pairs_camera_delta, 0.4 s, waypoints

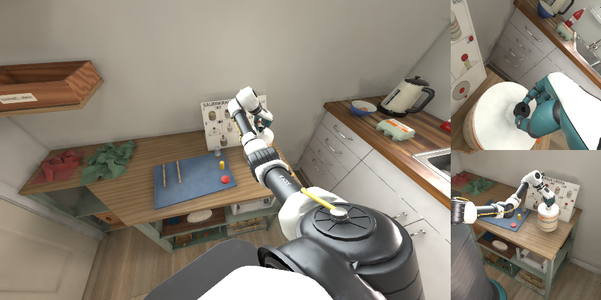R 190 -119 822, 0 68 73, 96 -21 19, 12, tips 15 29 124, 15 67 125, 7 45 63, -10 43 56, -22 42 51. Base. Head -32 46. Camera 1535, 0 -69 -72

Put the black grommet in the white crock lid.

position x=-1 y=+5 z=+5 grip=-12 thumb thumb_x=+2 thumb_y=+18 thumb_z=-5 index index_x=+2 index_y=-16 index_z=-5 middle middle_x=+0 middle_y=+0 middle_z=+0 ring ring_x=+0 ring_y=+0 ring_z=+0 little little_x=+0 little_y=+0 little_z=+0 | base forward=+0 left=+0 turn_left=+0.0
